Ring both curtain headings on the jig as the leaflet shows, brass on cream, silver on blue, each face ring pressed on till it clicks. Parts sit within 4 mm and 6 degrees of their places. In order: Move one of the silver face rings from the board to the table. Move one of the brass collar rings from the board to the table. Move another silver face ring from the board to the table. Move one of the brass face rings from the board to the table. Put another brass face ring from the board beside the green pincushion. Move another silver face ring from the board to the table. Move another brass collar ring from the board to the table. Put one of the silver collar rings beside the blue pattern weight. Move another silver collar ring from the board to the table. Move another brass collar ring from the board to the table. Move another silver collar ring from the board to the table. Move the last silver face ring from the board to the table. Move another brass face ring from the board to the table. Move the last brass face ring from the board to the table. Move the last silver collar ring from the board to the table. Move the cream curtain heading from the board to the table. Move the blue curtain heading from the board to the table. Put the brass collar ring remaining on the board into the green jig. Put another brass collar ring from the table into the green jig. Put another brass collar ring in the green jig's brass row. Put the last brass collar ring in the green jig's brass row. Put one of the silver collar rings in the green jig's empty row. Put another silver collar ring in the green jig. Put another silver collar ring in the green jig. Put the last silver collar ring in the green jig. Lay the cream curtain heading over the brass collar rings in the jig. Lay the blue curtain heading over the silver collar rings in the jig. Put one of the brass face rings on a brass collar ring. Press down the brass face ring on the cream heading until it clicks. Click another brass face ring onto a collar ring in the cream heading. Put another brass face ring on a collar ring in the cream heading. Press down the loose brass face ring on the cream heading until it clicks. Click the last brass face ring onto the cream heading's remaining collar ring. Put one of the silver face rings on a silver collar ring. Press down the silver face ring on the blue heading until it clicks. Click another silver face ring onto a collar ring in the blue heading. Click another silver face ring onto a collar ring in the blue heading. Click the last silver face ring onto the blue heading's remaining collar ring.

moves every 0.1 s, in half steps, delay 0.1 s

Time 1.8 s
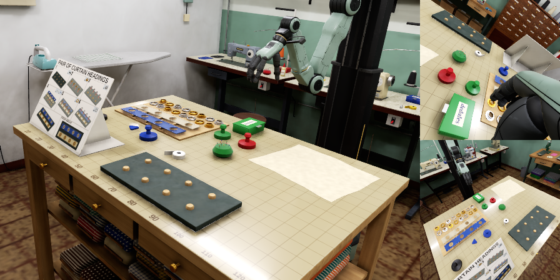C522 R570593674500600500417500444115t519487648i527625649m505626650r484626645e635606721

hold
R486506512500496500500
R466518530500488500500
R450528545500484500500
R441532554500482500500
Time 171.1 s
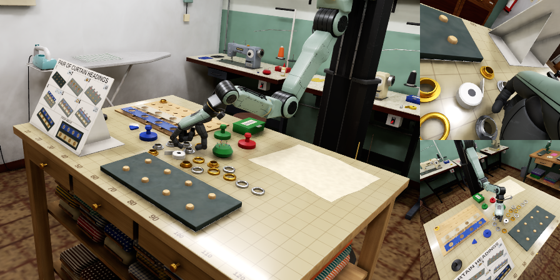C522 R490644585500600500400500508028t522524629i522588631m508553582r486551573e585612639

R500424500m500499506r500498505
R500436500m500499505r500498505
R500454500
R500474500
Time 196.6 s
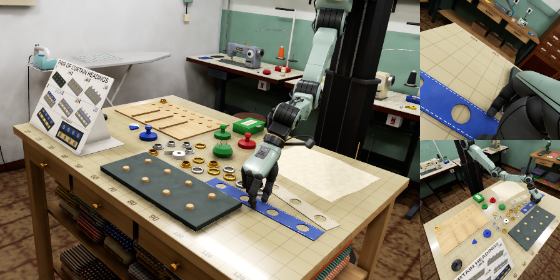C522 R547646496503600497429500429019t519533649i521587650m508553580r487550571e598591602

Rt500489500i499503500m500498510r500498510
Rt500489500i499504500m500499509r500498508
Ri499505500m500499505
Rt500498500m500501502
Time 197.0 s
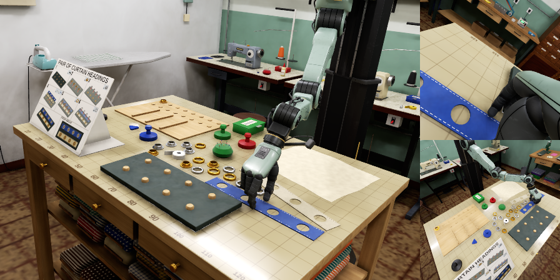C522 R547646496503600497429500429030t519522648i519590650m508552589r487548580e598591602

Ri500499500
R500480500i500499500
R500446500
R500428500
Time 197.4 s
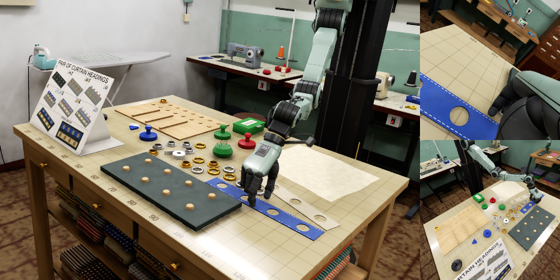C522 R547640496503600496429500429030t519522649i519590650m508553589r487548580e598591602

R500430500
R500448500
R500478500
R500498500
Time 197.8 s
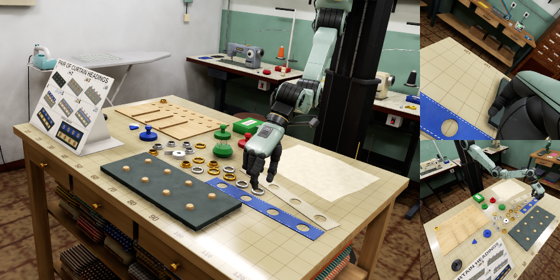C522 R547629496503600497429500429030t519522649i519590650m508553589r487548580e598589600

hold
hold
Rt500499500i500502500
Rt500492502i500510502
Rt500479502i500518502
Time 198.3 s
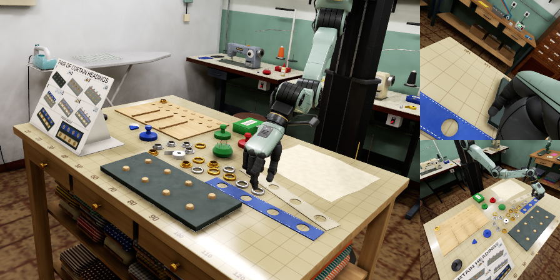C522 R547629496503600497429500429034t519520649i519594650m508553589r487548580e598589600

Rt500471500i500528499
Rt500474497i500524497
hold
hold
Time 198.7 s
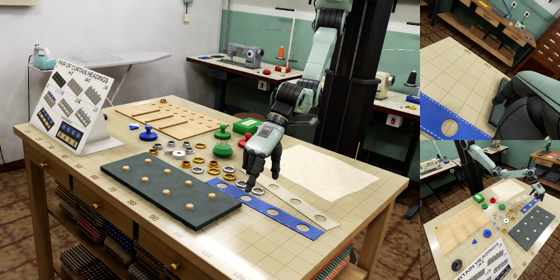C522 R547629496503600497429500429080t519489648i519623649m508553589r487548580e598589600

hold
hold
R484500535502502501500t500503501i500496501
R470500572502506501500t500507501i500493501
R462500593500508500500t500510501i500490500
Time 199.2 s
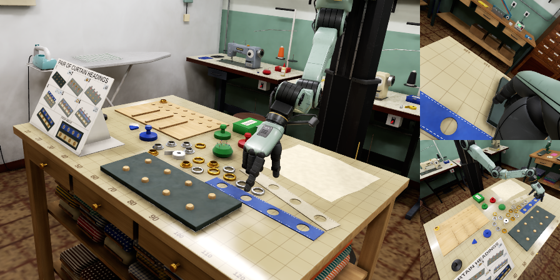C522 R545630502502600497429500430078t519488648i519619650m508553589r487548580e597594605

R457498600501508498500t500510500i500494499
R456500601501508498500t500510500i500496498
R457500600503508500500t500510500i500496499
R459500601503508500500t500510500i500493500
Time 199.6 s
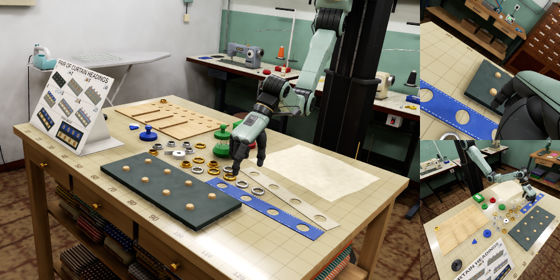C522 R536629523502600496424499435060t519502649i519609650m508553589r487548580e595605619

R458500603503508500500t500510496i500490496
R458500603503508500500t501511489i501489490
R458498603503508500500t502510484i502490485
R456500601503508500500i502491485
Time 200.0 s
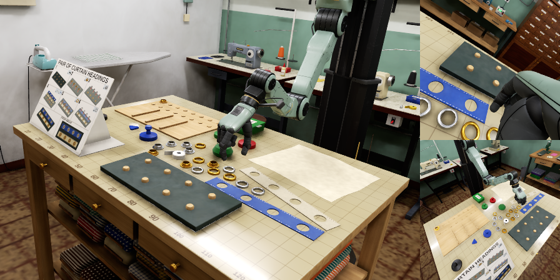C522 R526629549502600497420500440036t521518638i521594640m508553589r487548580e594613631

R456500601503508500500t501504490i501497492
R458500603503508500500t501505495i500501500
R458500603501508498500t501507496i500500503m500500499r500500499
R458500603502510501500t500500499i500499498m500500501r500500499
